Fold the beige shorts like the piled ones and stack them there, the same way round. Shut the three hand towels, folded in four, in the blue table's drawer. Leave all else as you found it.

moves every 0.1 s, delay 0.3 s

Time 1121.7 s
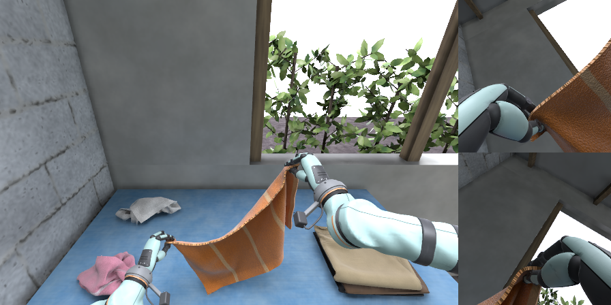C524 R538566370469546583501413549000t513538605i519543606m503541605e614563282 L454625369535549580507584446000t511462603i519455605m503457604e388598275 E500524

R508514497 L490481499
R508517498 L491480499501500500500e491485500
R508518498 L491479499
R508520498 L491478499
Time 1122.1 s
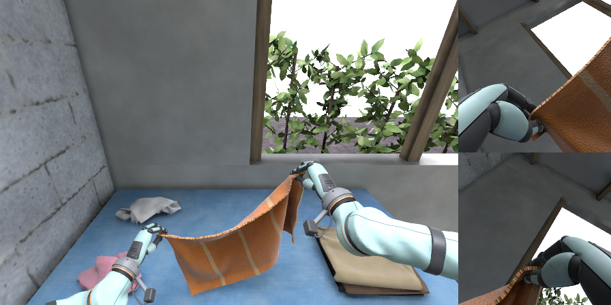C524 R542572369468547582500414550000t513538605i519543606m503541605e616565279 L449617369535547581499586450000t511462603i519455605m503457604e383592274 E500524

R508522497 L491477499
R508523497 L492477499
R508524498 L493477499
R507526498 L493476499
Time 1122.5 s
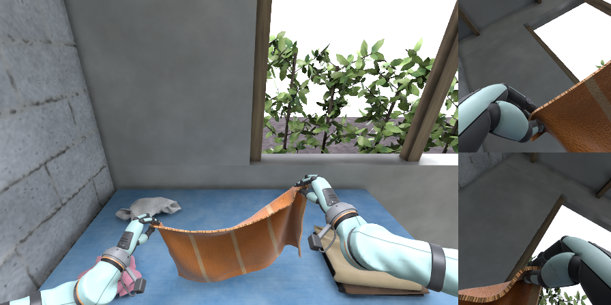C524 R545582369467547582501414550000t513538605i519543606m503541605e617571276 L445608369535547581499587450000t511462603i519455605m503457604e379586274 E500524

R506523498 L493478499e494484500
R505516498 L495483499
R503509498 L497490499
R501503498
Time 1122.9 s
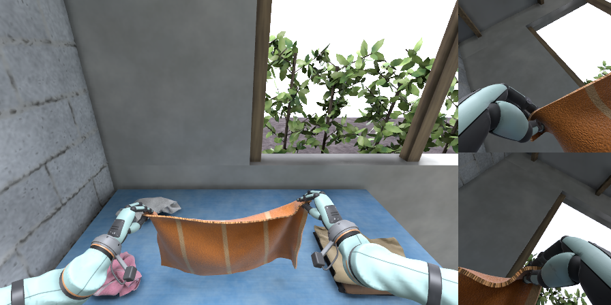C524 R548593368467547582500414550000t513538605i519543606m503541605e617577273 L442599370535547581499587450000t511462603i519455605m503457604e375579273 E500524

hold
L500498499
hold
hold
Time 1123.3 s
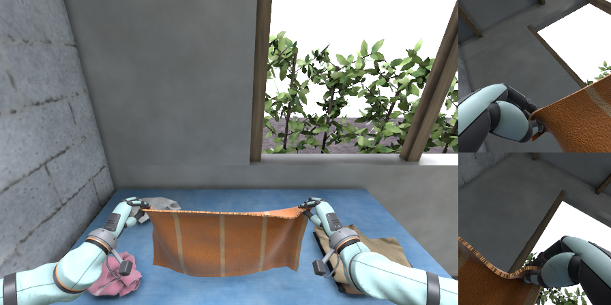C524 R549596368468547582501414550000t513538605i519543606m503541605e617579272 L441596370535547581499587450000t511462603i519455605m503457604e375577272 E500524

hold
hold
B497500500
B487501500
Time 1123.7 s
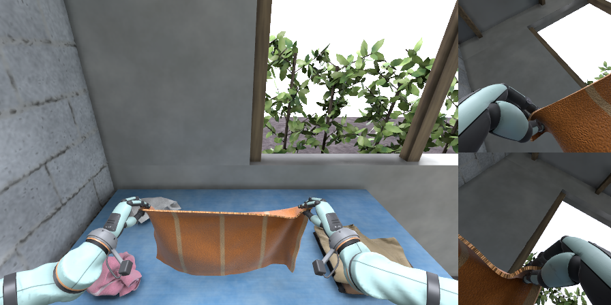C524 R549596368468547582501414550000t513538605i519543606m503541605e617579272 L441596370535547581499587450000t511462603i519455605m503457604e375577272 E500524

B472503500
B459504501
B451504501
R499495492501500500500 B449505501
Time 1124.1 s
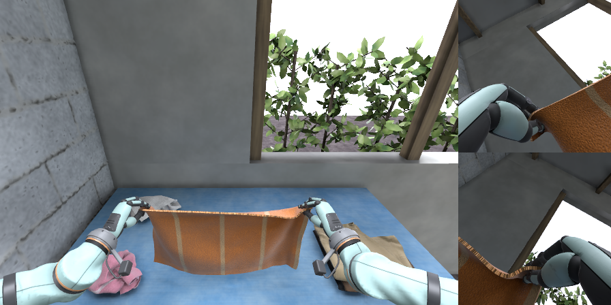C525 R549597366467548581501414551000t513538605i519543606m503541605e617578268 L441597368535548581499586449000t511462603i519455605m503457604e374577268 E500524

B454504500
B465503500
B480502501
hold
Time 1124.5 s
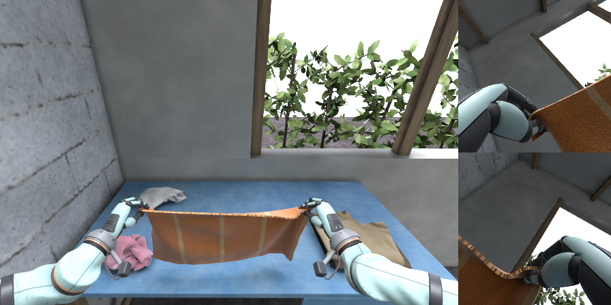C524 R549595369467546582500413549000t513538605i519543606m503541605e618579276 L441595370535546581499587451000t511462603i519455605m503457604e375578276 E500524

R501503509
hold
hold
L500495492
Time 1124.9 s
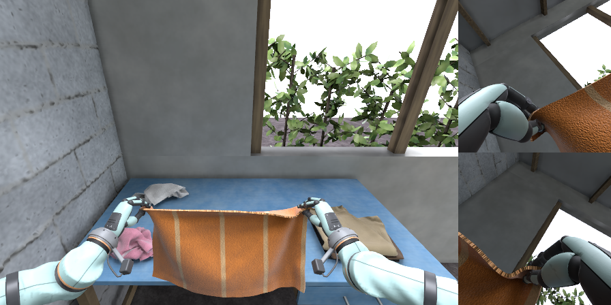C524 R549597369467547582501414550000t513538605i519543606m503541605e617579273 L441597371535547581499587450000t511462603i519455605m503457604e375578273 E500524

hold
hold
hold
hold
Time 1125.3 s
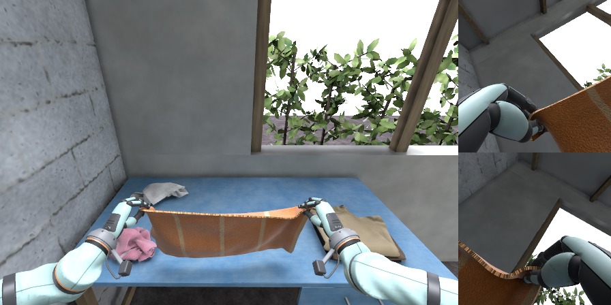C524 R549596368467547582501413550000t513538605i519543606m503541605e617579273 L441596369535547581499587450000t511462603i519455605m503457604e375577273 E500524

hold
hold
hold
hold
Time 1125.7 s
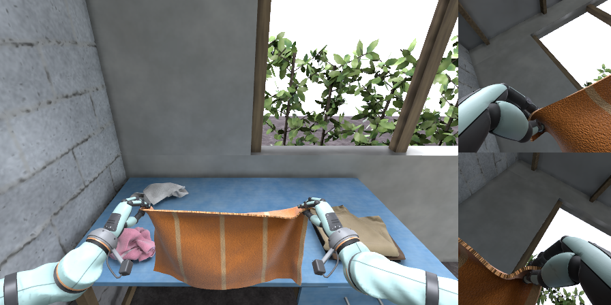C524 R549596368467547582501414550000t513538605i519543606m503541605e617579272 L441597370535547581499587450000t511462603i519455605m503457604e375578272 E500524

R500498498
hold
hold
hold
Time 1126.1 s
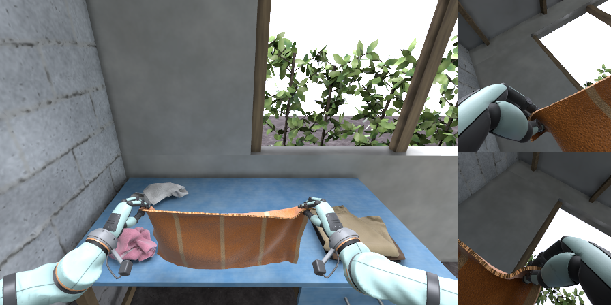C524 R549596368467547582501413550000t513538605i519543606m503541605e617579273 L441596370535547581499587450000t511462603i519455605m503457604e375578273 E500524

hold
hold
hold
hold
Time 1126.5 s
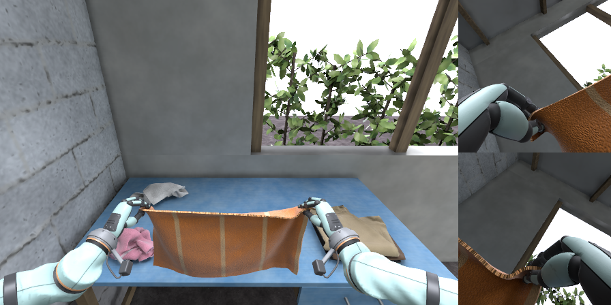C524 R549596368467547582501413550000t513538605i519543606m503541605e617579272 L441596370535547581499587450000t511462603i519455605m503457604e375577272 E500524

hold
hold
hold
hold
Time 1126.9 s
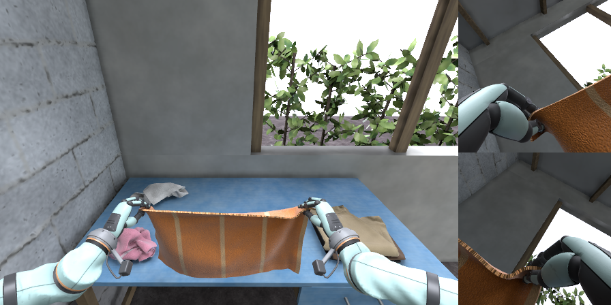C524 R549596368467547582501413550000t513538605i519543606m503541605e617579272 L441596370535547581499587450000t511462603i519455605m503457604e375578273 E500524

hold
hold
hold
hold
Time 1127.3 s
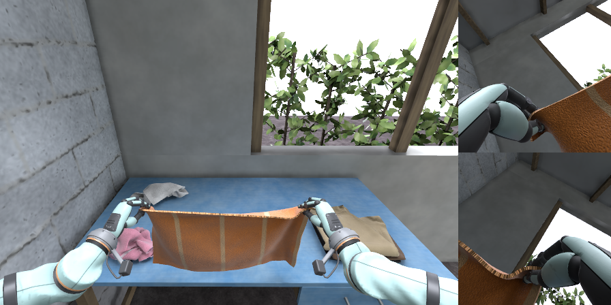C524 R549596368467547582501413550000t513538605i519543606m503541605e617579272 L441596370535547581499587450000t511462603i519455605m503457604e375578272 E500524

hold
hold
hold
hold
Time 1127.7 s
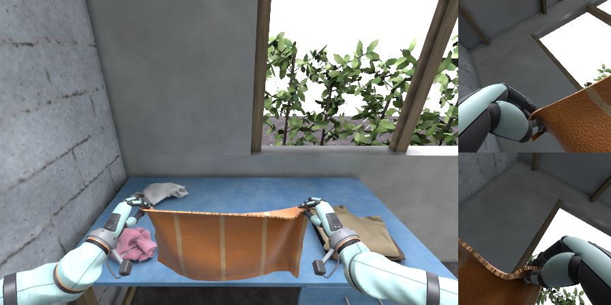C524 R549596368467547582501413550000t513538605i519543606m503541605e617579272 L441596370535547581499587450000t511462603i519455605m503457604e375578272 E500524

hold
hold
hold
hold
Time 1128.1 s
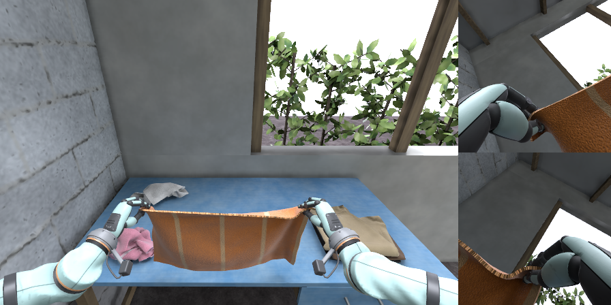C524 R549596368467547582501413550000t513538605i519543606m503541605e617579272 L441596370535547581499587450000t511462603i519455605m503457604e375578272 E500524

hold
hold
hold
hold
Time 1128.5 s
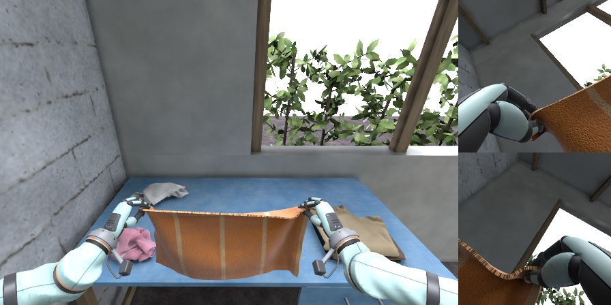C524 R549596368467547582501413550000t513538605i519543606m503541605e617579272 L441596370535547581499587450000t511462603i519455605m503457604e375578272 E500524

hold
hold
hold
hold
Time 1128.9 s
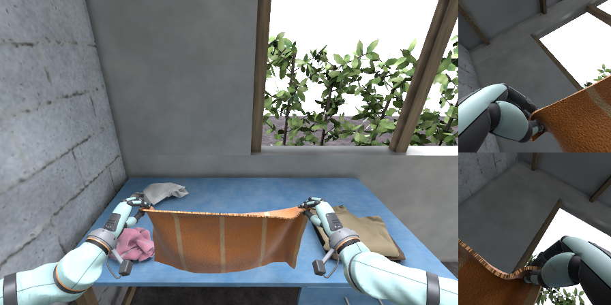C524 R549596368467547582501413550000t513538605i519543606m503541605e617579272 L441596370535547581499587450000t511462603i519455605m503457604e375578272 E500524

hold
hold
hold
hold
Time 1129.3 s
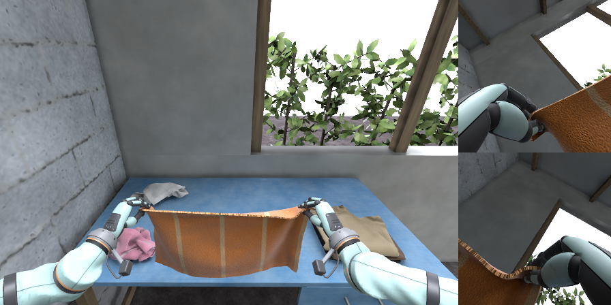C524 R549596368467547582501413550000t513538605i519543606m503541605e617579272 L441596370535547581499587450000t511462603i519455605m503457604e375578272 E500524

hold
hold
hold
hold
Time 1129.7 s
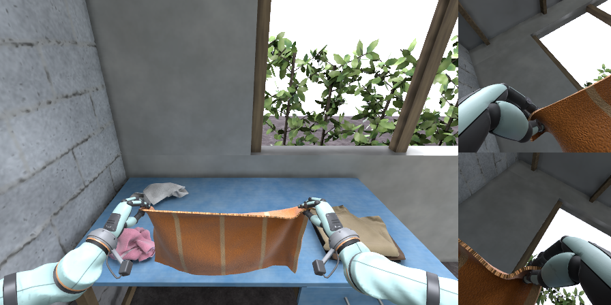C524 R549596368467547582501413550000t513538605i519543606m503541605e617579272 L441596370535547581499587450000t511462603i519455605m503457604e375578272 E500524

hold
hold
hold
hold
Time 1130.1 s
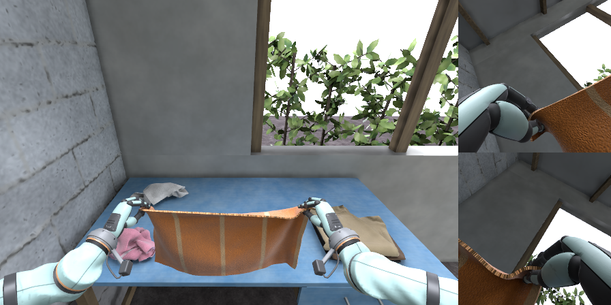C524 R549596368467547582501413550000t513538605i519543606m503541605e617579272 L441596370535547581499587450000t511462603i519455605m503457604e375578272 E500524

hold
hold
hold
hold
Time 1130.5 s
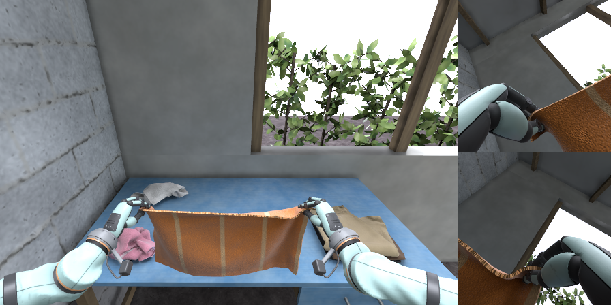C524 R549596368467547582501413550000t513538605i519544606m503541605e617579272 L441596370535547581499587450000t511462603i519455605m503457604e375578272 E500524

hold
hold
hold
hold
